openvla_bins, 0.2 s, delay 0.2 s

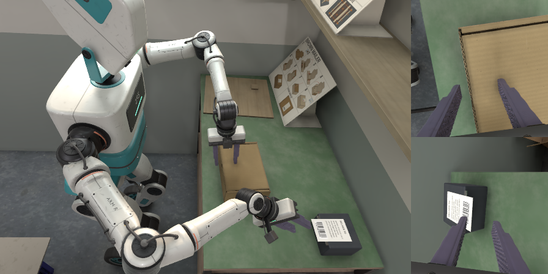R 304 288 827, 72 45 53, -69 43 58, 43. L 80 94 1010, 5 69 72, 100 -9 2, 63. Base. Camera 897, 6 -66 -75

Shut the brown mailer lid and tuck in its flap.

128 128 128 127 127 128 86 128 128 128 128 128 128 125 128 128 128
